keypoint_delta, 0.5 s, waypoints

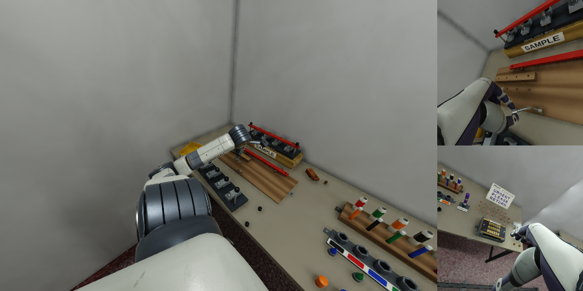R 461 175 -431, 0 100 0, 92 0 40, 96, tips 15 -12 123, 21 106 124, 4 106 125, -13 107 122, -28 104 102. L 96 495 574, -9 100 2, -17 0 -99, 3, tips 15 -33 124, 16 -58 126, 7 -45 63, -10 -42 56, -22 -42 51. Base. Head 67 36. Camera 608, 0 59 81, 100 0 0

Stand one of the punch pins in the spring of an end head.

R500500500 L474506494418477531421477521t501492498i501508497m500500500r500500500l501501501 B500500500 E500500
